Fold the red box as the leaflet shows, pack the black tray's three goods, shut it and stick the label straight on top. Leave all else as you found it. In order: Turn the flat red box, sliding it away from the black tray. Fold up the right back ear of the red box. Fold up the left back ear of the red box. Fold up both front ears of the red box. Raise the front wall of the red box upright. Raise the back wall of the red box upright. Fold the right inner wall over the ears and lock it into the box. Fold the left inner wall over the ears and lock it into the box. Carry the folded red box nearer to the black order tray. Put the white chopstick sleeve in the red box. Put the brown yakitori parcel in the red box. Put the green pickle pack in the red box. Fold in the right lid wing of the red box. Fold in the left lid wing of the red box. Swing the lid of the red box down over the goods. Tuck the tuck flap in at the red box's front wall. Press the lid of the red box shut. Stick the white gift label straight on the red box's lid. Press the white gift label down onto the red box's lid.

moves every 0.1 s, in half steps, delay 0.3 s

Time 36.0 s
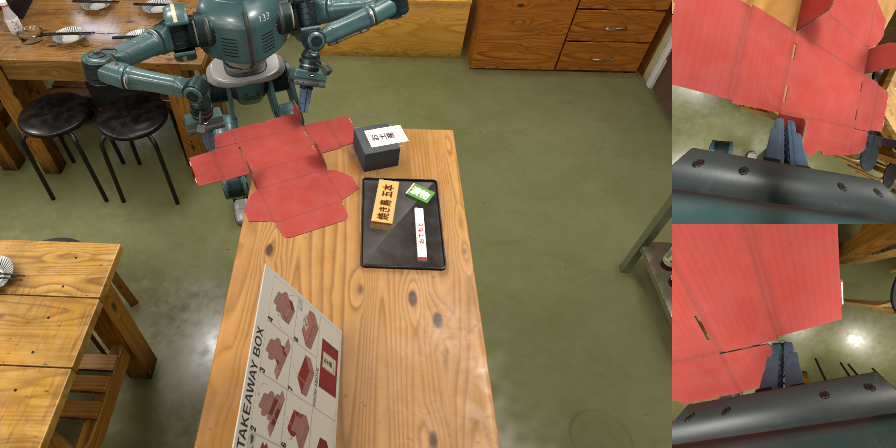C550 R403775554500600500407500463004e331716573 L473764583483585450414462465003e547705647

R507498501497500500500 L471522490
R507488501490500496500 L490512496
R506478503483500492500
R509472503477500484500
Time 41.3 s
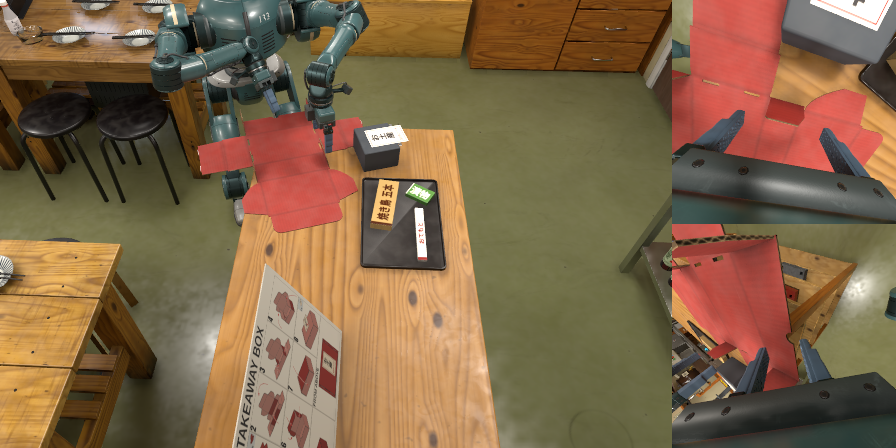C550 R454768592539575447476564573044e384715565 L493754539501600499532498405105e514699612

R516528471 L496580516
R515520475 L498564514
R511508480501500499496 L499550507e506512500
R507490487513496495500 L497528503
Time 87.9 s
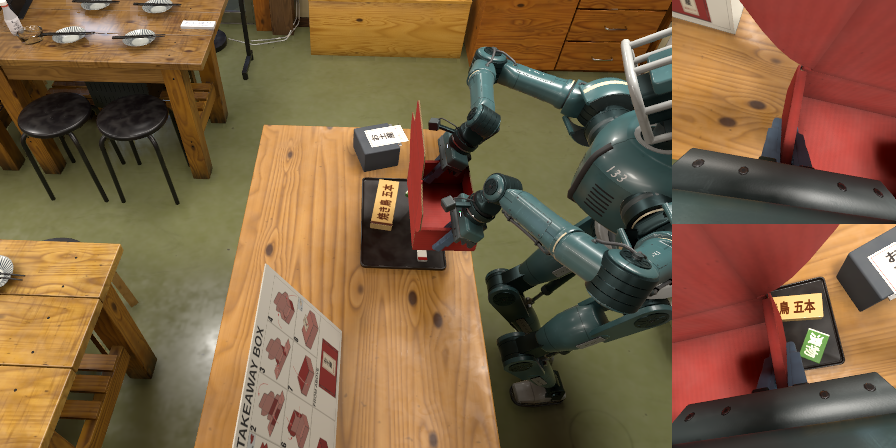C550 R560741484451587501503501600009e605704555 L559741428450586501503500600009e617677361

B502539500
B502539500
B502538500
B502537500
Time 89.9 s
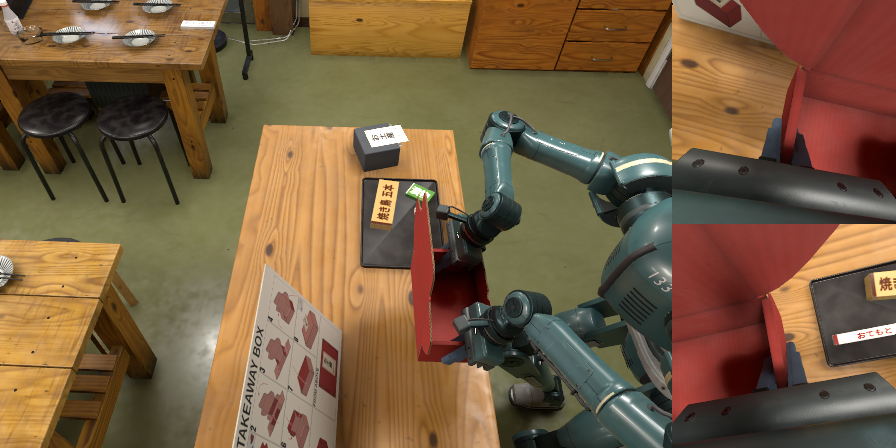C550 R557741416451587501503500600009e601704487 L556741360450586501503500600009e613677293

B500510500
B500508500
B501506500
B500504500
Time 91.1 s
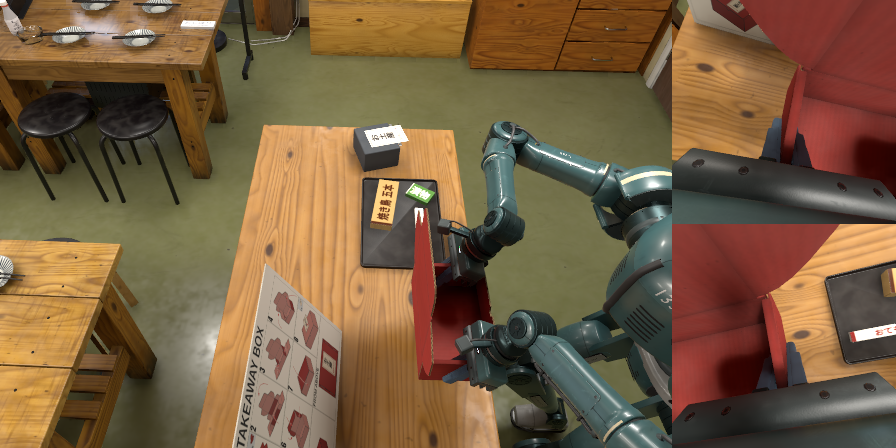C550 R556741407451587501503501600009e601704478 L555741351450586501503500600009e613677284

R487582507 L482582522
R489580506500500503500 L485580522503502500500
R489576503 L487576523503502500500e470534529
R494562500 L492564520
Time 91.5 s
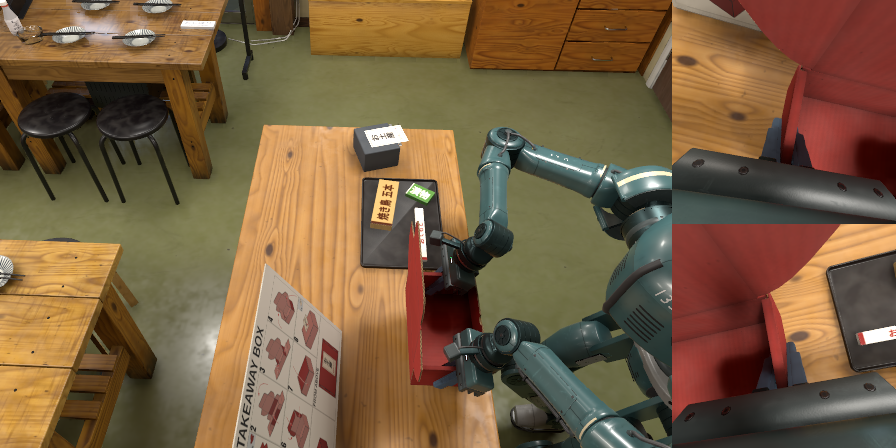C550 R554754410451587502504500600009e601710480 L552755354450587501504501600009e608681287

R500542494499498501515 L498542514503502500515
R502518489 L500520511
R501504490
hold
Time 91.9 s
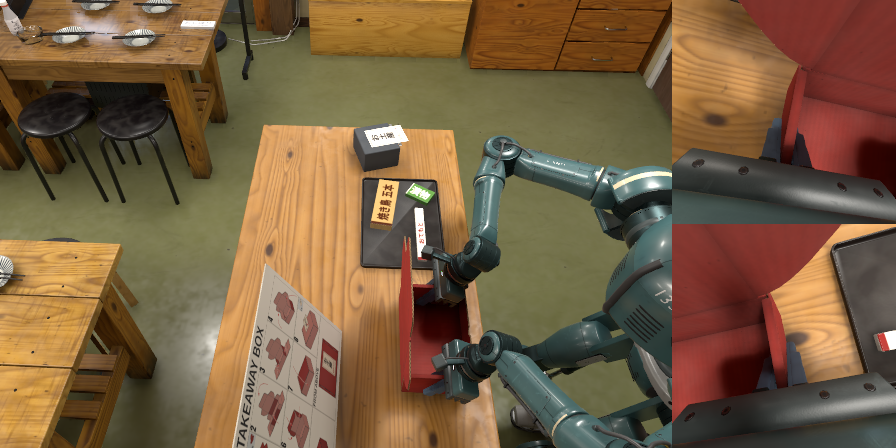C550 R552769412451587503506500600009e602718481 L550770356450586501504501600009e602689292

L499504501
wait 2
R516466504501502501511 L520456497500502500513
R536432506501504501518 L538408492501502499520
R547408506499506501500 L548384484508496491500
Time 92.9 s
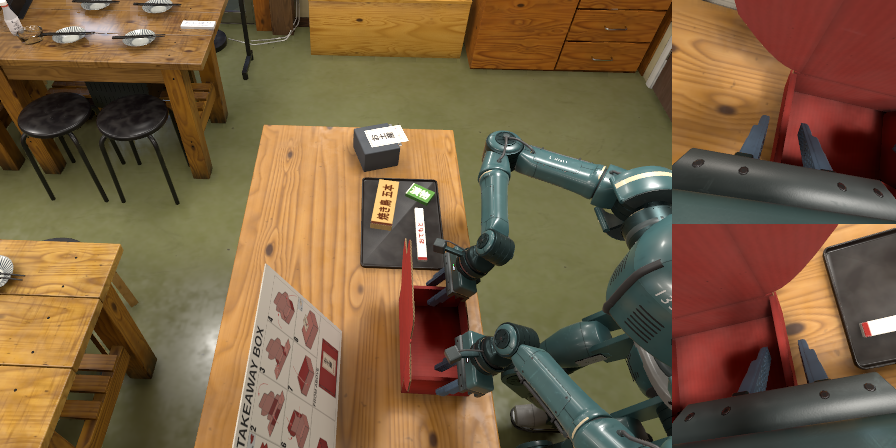C550 R558759411450587503507500600042e603714482 L556756356452588505505497600044e607683287

R494498577483558484500 L482464467548460443496
R491506577484560485500 L482462467549462445500e506530479
R492504575484560485503 L481458468549462445500
R494504574484560485500 L477456475548460446500
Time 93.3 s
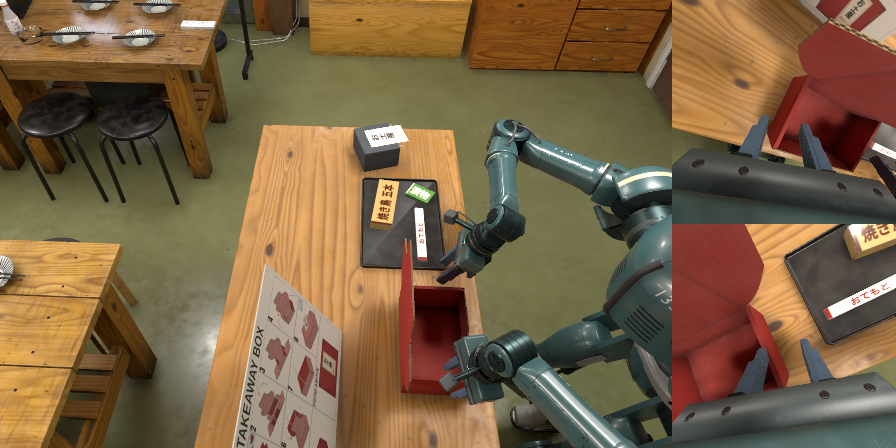C550 R563749421457590509533507594046e607710488 L558744349479595523477473594042e614686277

R491504574484560485500 L471456487546460445497
R491506574484560485500 L463456501548462443500
R492504572484558485500 L456454511548462443500
R492504572484558485500 L452454516549460445500
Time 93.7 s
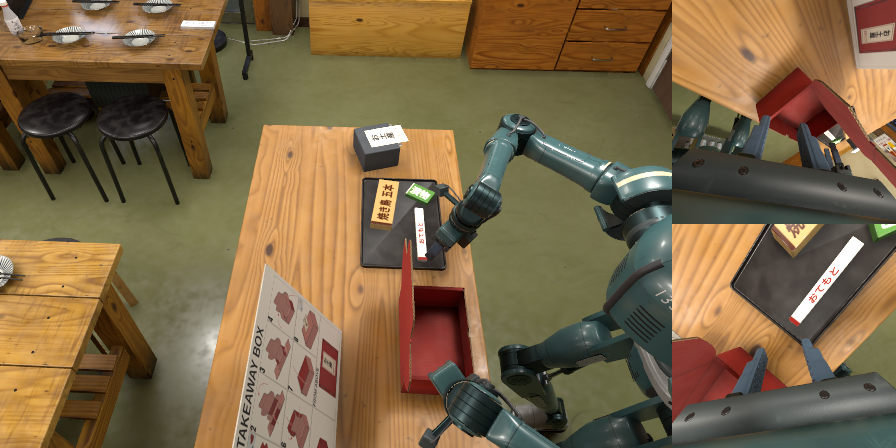C550 R561750437473595512571511570049e612711495 L554735342505584553440460569038e614692274

R492504572484560485503 L450450519549460445497
R491504571484560485500 L448450517548460446500e479530516
R492504567485554486500 L450454516545464449500e489522512
R496502543491534492500 L468472508529476467500e497516503
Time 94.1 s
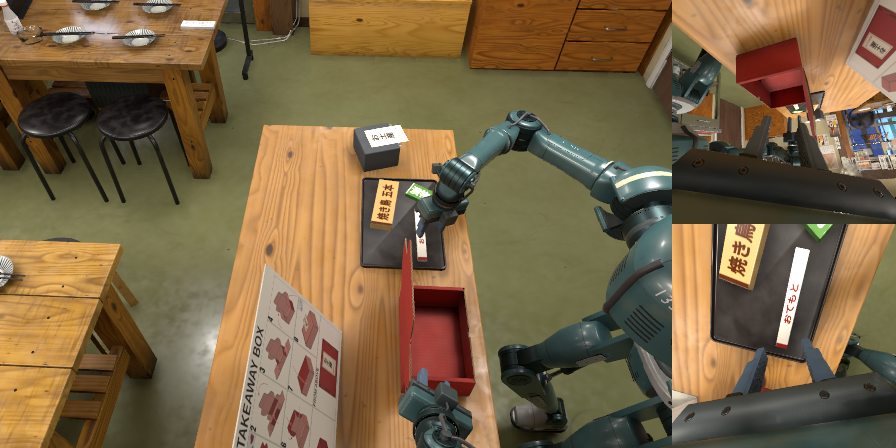C550 R560751452489599508594508533049e618713500 L545725344515556582410473535035e609699278

R499500516497512497500 L487490502
hold
R500500500500500500500 L500500500500500500500
hold
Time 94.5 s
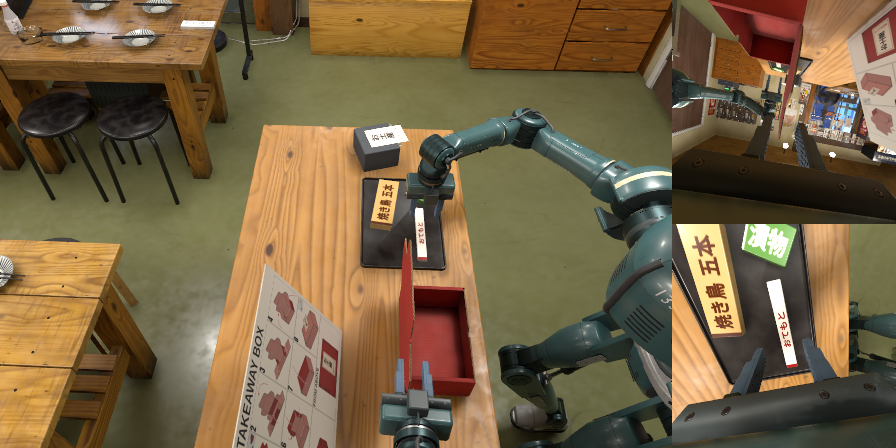C550 R558752465500600500600500496052e621714503 L536717347507525597400500508032e606704280

hold
hold
hold
R500500497
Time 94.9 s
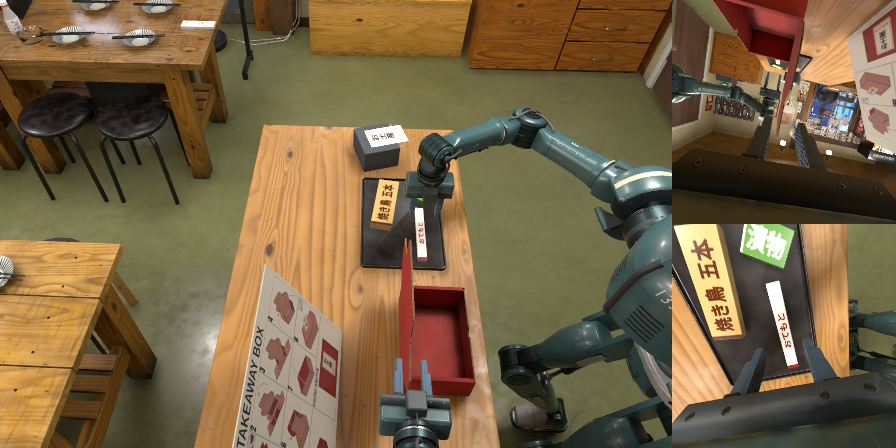C550 R558752465500600500600500495052e621713503 L536716346507524597400500507032e606704280

R500498497
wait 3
R500536497500500500497
R501572496
R503584497500500500497
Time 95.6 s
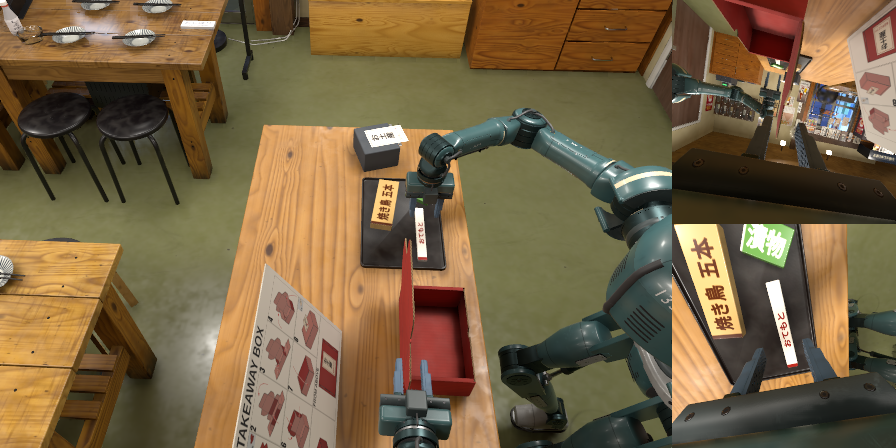C550 R558752465500600500600500495052e621713502 L536716346507524597400500507032e606704280

R501568499
R501556499500500500497
R500546500e499506499
R499528499500500500497e499502499
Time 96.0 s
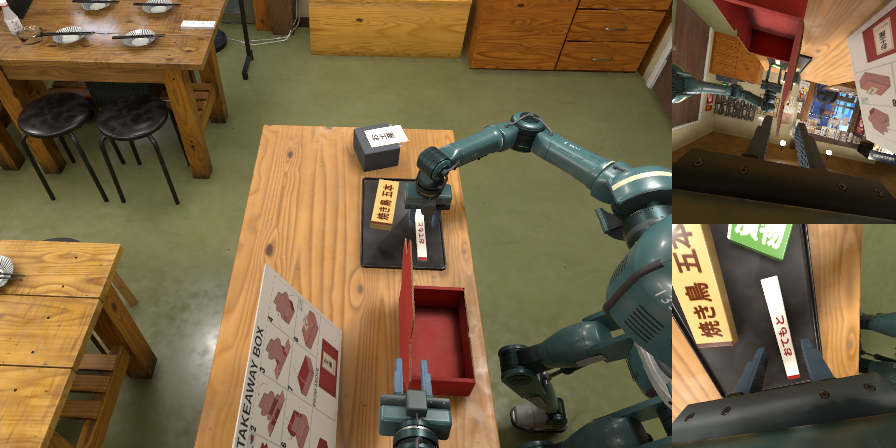C550 R558763465500600500600500495047e622718503 L536716346507524597400500507032e606704280

hold
R500500500500500500497
hold
R500500500500500500497
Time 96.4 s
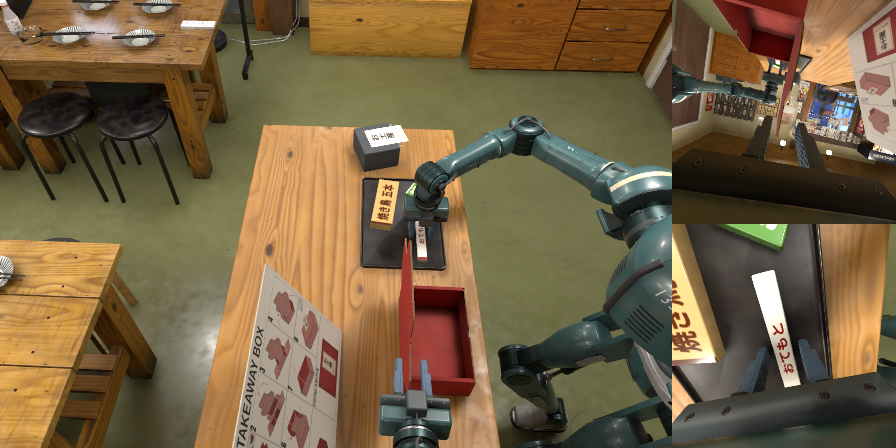C550 R558772464500600500600500495041e622720503 L536716346507524597400500507032e606704280

hold
R500500500500500500497
hold
R500500500500500500497
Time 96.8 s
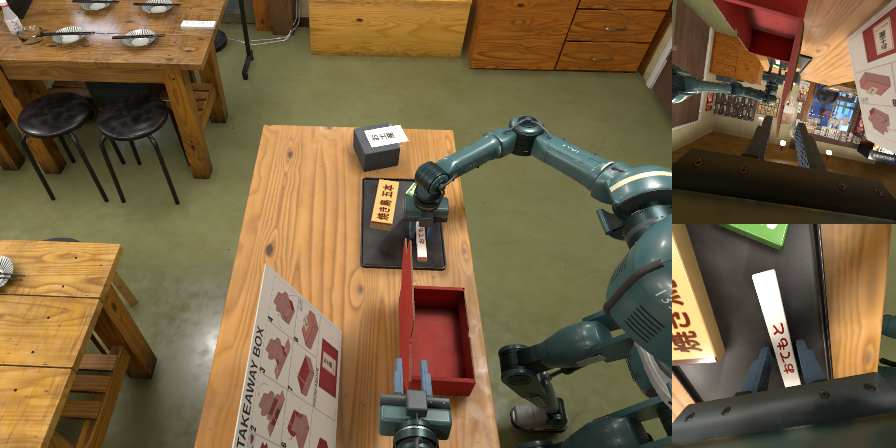C550 R558772464500600500600500495035e622720503 L536716346507524597400500507032e606704280

hold
R500500500500500500497
hold
R500500500500500500497
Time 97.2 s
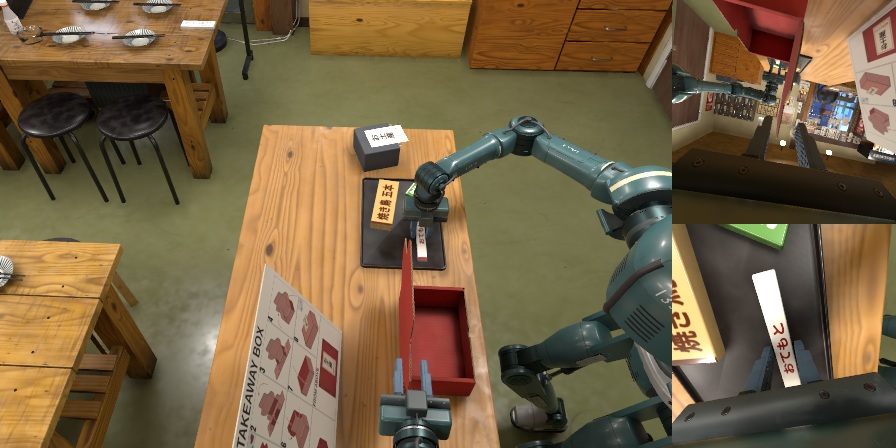C550 R558772464500600500600500495029e622720503 L536716346507524597400500507032e606704280

hold
R500500500500500500497
hold
hold
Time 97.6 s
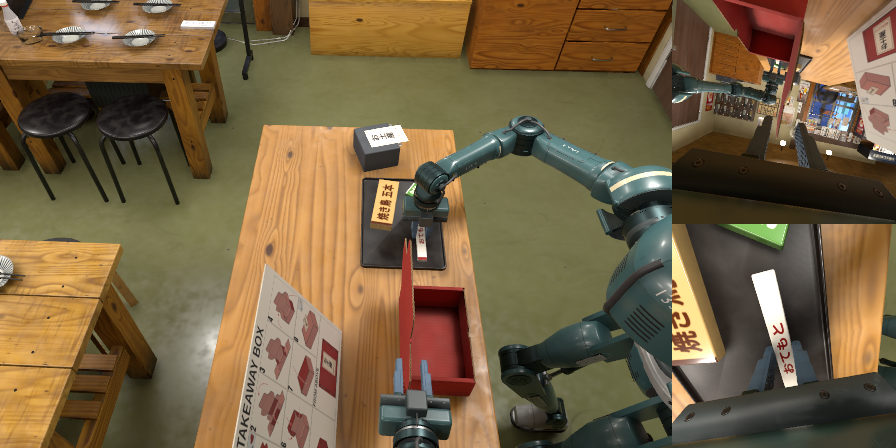C550 R558772464500600500600500495024e622720503 L536716346507524597400500507032e606704280

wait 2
R500466500
R501432496
R508408480
R516408457
R527430424500502500500
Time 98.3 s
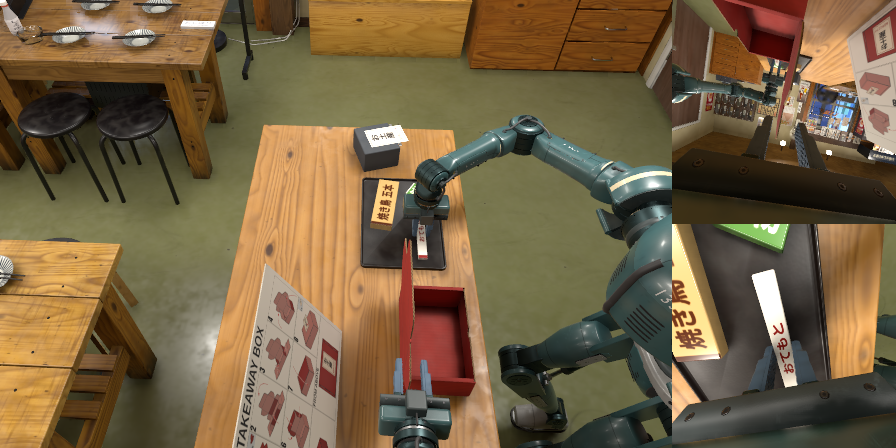C550 R558768464500600500600500495023e622719503 L536716346507524597400500507032e606704280

R535460398
R530480383500502500500
R520490379
R509496377e439490434
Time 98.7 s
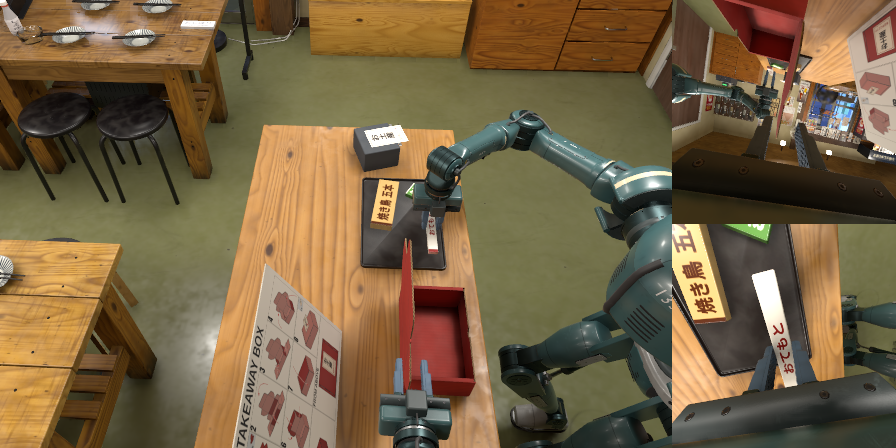C550 R563752453500600500600500494023e619714501 L536716346507524597400500507032e606704280

R502498378
R499498376
R499500376e448478410
R498502377500502500500e453474404
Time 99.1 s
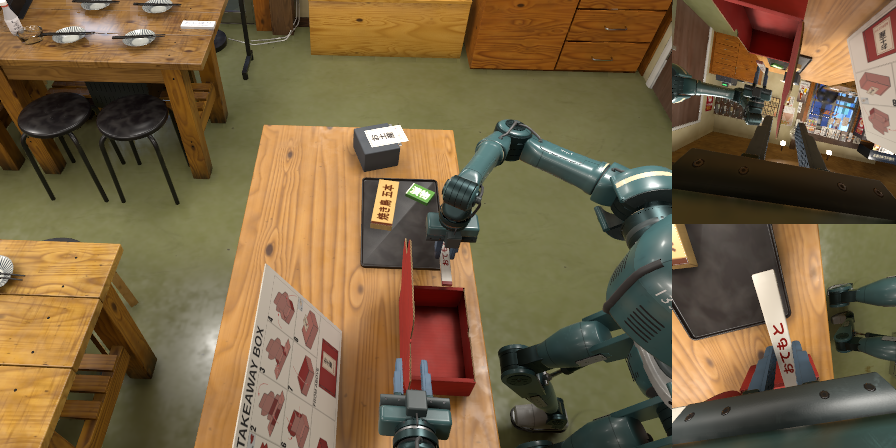C550 R566750428500600500600500494023e608713490 L536716346507524597400500507032e606704280

R498500377e460480399
R499500376e467492395
R498500385e476492397
R499500428
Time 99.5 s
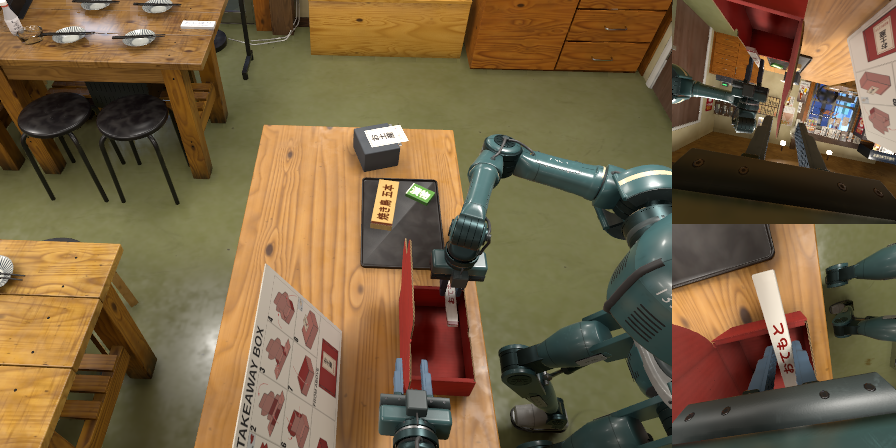C550 R566750402500600501600500493023e597708471 L536716346507524597400500507032e606704280

R499500475
hold
R499500501
hold
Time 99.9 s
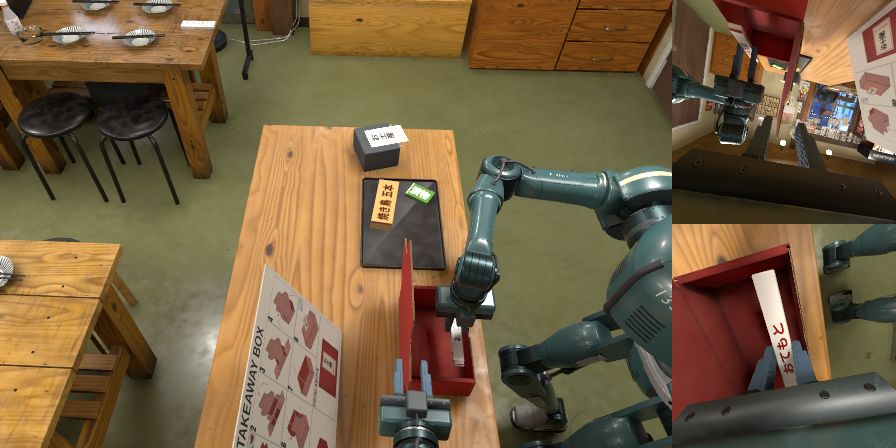C550 R566750382500600501600500493023e592707452 L536716346507524597400500507032e606704280

hold
R501540499500498500500
R503578494500496500500
R503594494
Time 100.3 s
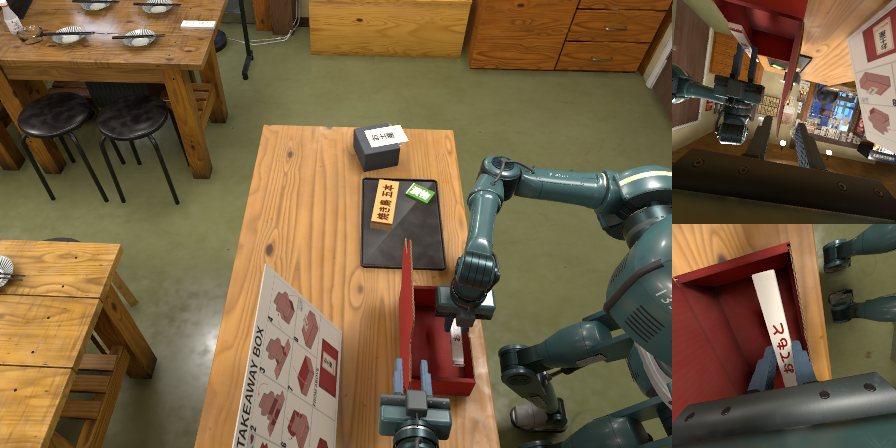C550 R566750382500600500600500493023e592707451 L536716346507524597400500507032e606704280

R501584496
R501566499
R500546500500500500507
R500524500
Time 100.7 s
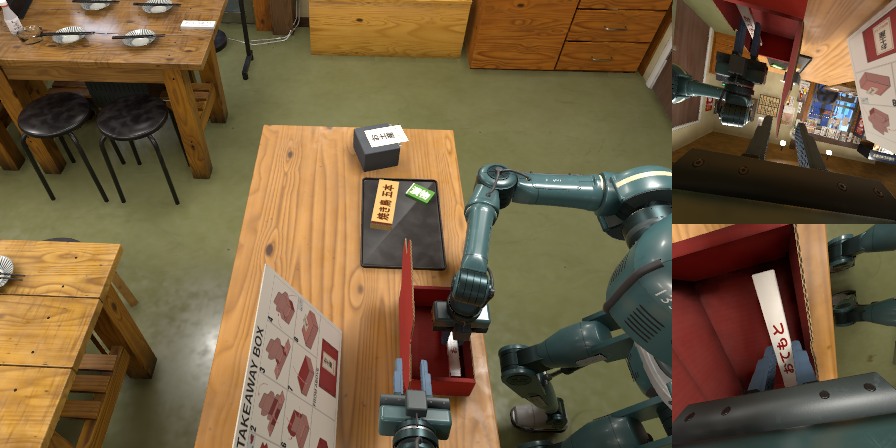C550 R566765381500600500600500495023e592713451 L536716346507524597400500507032e606704280

hold
hold
hold
hold
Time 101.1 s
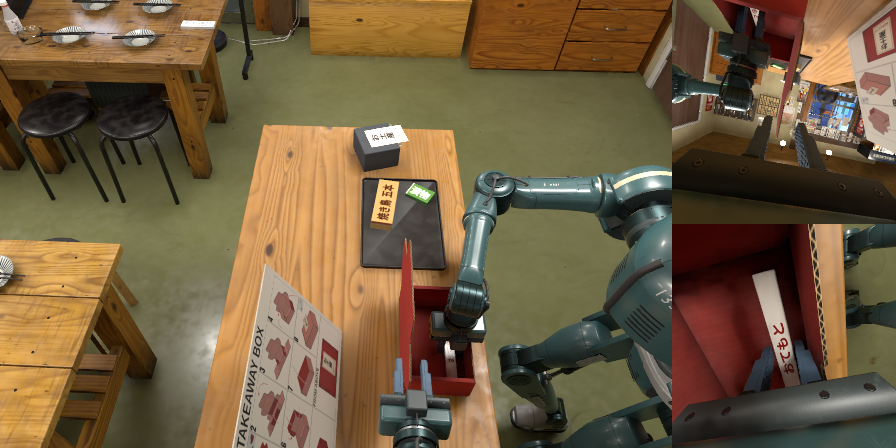C550 R566773381500600500600500495030e592718451 L536716346507524597400500507032e606704280

R500454500
R500406503500500500504
R499386516
R498400537500500500515
R495434569500500500500
R495468599500500503515
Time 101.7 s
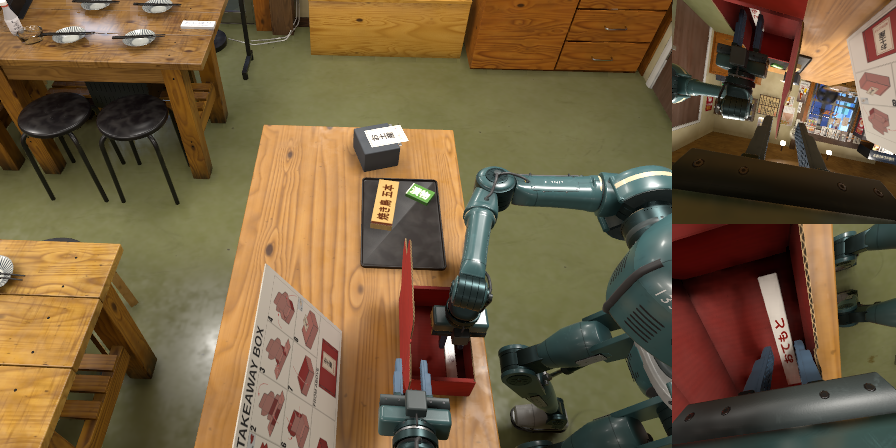C550 R566764381500600500600500495031e592714451 L536716346507524597400500507032e606704280

R495494616
R495500619500500503515
R495502616
R497502618501500501514
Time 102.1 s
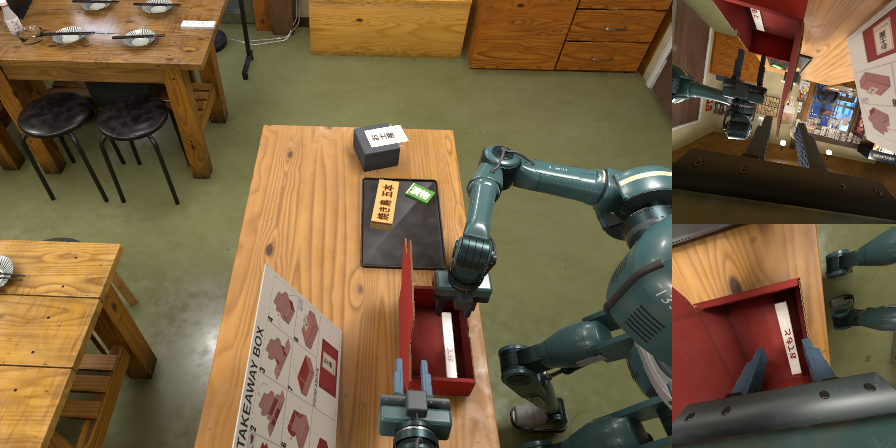C550 R565749395499600500600501495054e594707463 L536716346507524597400500507032e606704280

R498502616501500501500
R504502616501500501507
R523500610500500500500
R546498603500498497500
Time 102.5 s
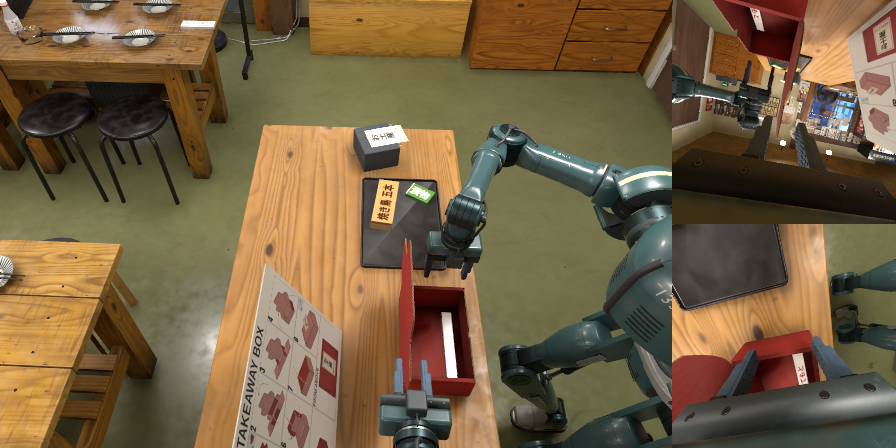C550 R564749419497600500600503495078e603708483 L536716346507524597400500507032e606704280

R567496593500498494500
R573496580501500493500
R551498548
R520500516500500497500
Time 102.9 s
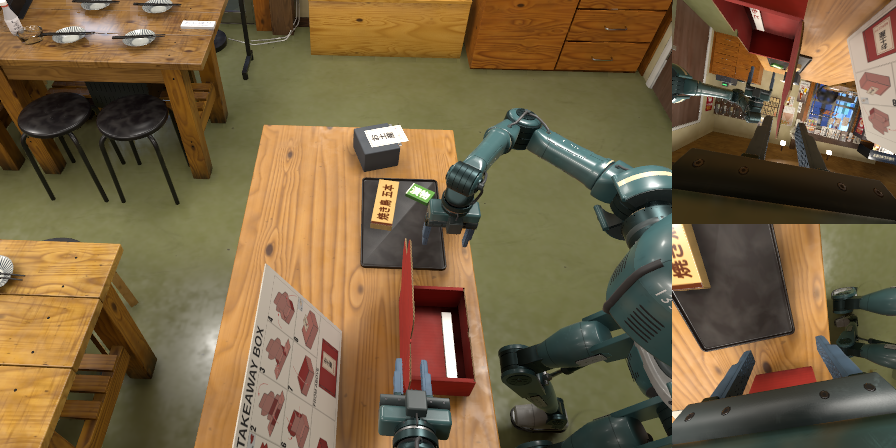C550 R569749443496600500600504495085e617710499 L536716346507524597400500507032e606704280

R503500500500500497500
hold
hold
hold
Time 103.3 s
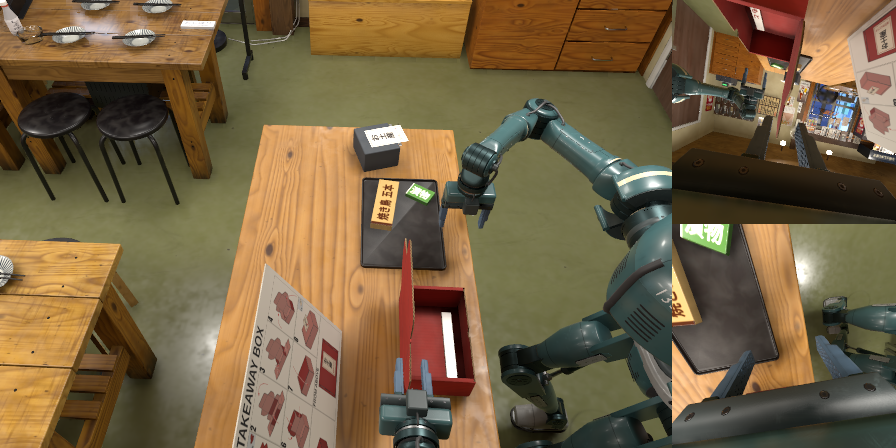C550 R580749454499600500600501496085e629710508 L536716346507524597400500507032e606704280

R465500528500504500500
R431500556500506500500
R416502569500508500500
R417502568501508501500
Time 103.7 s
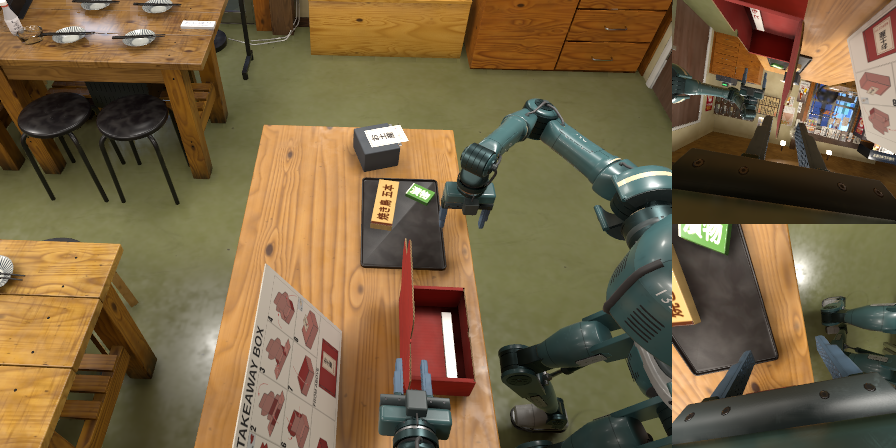C550 R579749454500600500600500495085e629710508 L536716346507524597400500507032e606704280

R417500570501508501500e475492482
R417500570501508501500e465488476
R414500571501508501500
R416500569501508501500
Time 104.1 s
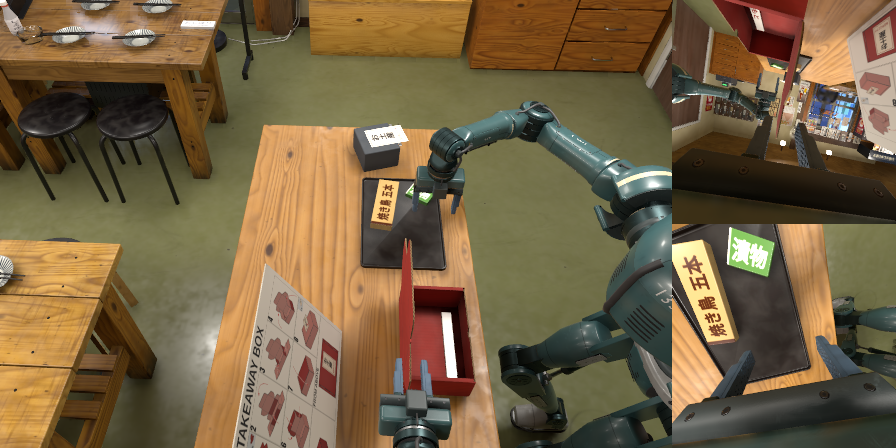C550 R562749468500600500599500489085e625711506 L536716346507524597400500507032e606704280

R416500569501508501500
R420500565501508501500
R448498541
R479498516
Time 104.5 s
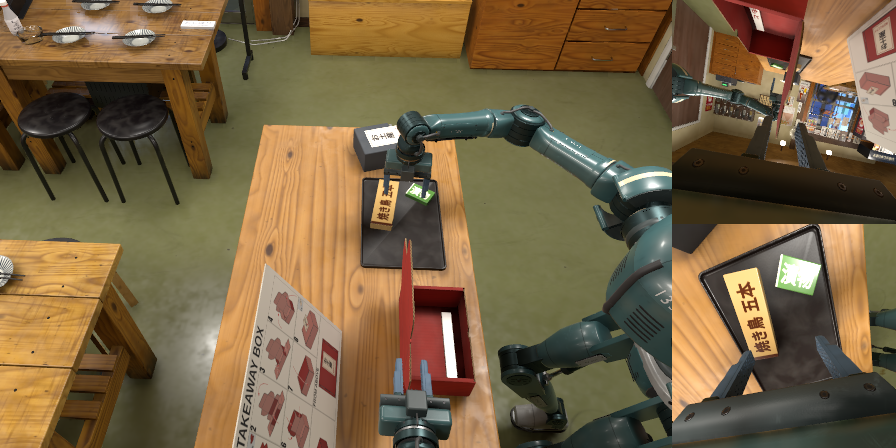C550 R545749482501600500599499484085e618709500 L536716346507524597400500507032e606705280

hold
hold
hold
R500538500500500500497
